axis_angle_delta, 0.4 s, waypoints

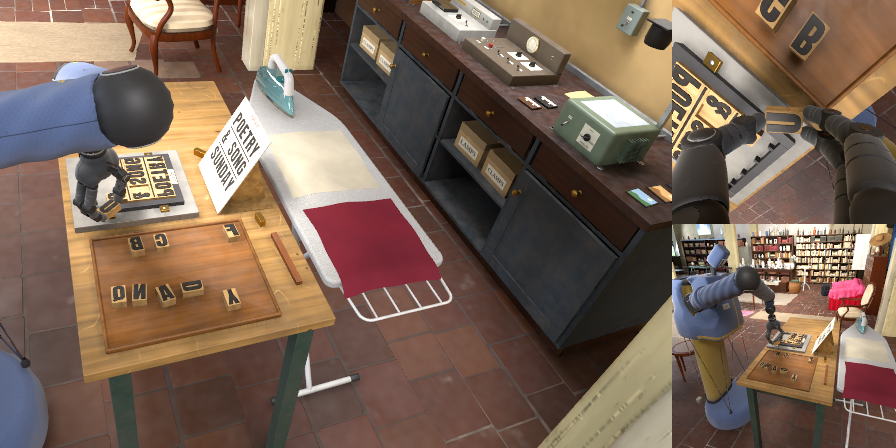R 540 -4 944, 10 7 -99, -77 -63 -12, 46, tips 0 -35 176, 15 34 178, -15 34 178. Base. Camera 507 -1172 1917, 40 65 -64, 91 -37 18

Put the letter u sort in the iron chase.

position: 1.2 9.5 -0.1; rotation: 0.07 -0.12 -0.99 30.8; gripper: 3.1; thumb: 0.0 1.0 -0.2; index: 0.0 -0.8 -0.2; middle: 0.0 -0.8 -0.2
base: 0.0 0.0 0.0
